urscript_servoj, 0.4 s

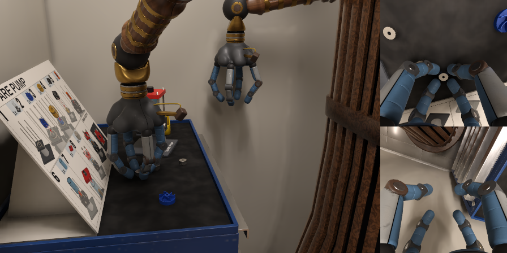R joints -3 -42 13 121 9 -79 18, 203 -332 104, 0 0 -100, 89 -45 0, 66, tips 0 -43 179, 42 0 179, 0 42 179, -42 0 179. L joints 23 43 -112 71 46 -61 3, 518 1 20, 0 0 -100, -39 92 0, 28, tips 0 24 179, 24 0 179, -1 -24 179, -24 0 179. Torso joints 844. Base. Camera 490 804 382, -11 -94 -31, -99 13 -2
servoj([-0.0463, -0.7399, 0.2303, 2.1060, 0.1566, -1.3820, 0.3131]) # right
rq_move(169) # right
set_thumb([0.000, -0.043, 0.179]) # right
set_index([0.042, 0.000, 0.179]) # right
set_middle([0.000, 0.042, 0.179]) # right
set_ring([-0.042, 0.000, 0.179]) # right
servoj([0.3994, 0.7508, -1.9509, 1.2442, 0.8044, -1.0723, 0.0481]) # left
rq_move(219) # left
set_thumb([0.000, 0.024, 0.179]) # left
set_index([0.024, 0.000, 0.179]) # left
set_middle([-0.001, -0.024, 0.179]) # left
set_ring([-0.024, 0.000, 0.179]) # left
set_torso([0.844])
set_base([0.000, 0.000, 0.0000])

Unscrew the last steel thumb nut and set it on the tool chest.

servoj([-0.0463, -0.7398, 0.2301, 2.1050, 0.1564, -1.3810, 0.3131]) # right
set_index([0.043, 0.000, 0.179]) # right
set_middle([0.000, 0.043, 0.179]) # right
set_ring([-0.043, 0.000, 0.179]) # right
servoj([0.4395, 0.8001, -1.9686, 1.3678, 0.8134, -1.1410, 0.0968]) # left
rq_move(224) # left
set_thumb([0.000, 0.021, 0.178]) # left
set_index([0.021, 0.000, 0.178]) # left
set_middle([0.000, -0.021, 0.178]) # left
set_ring([-0.021, 0.000, 0.178]) # left
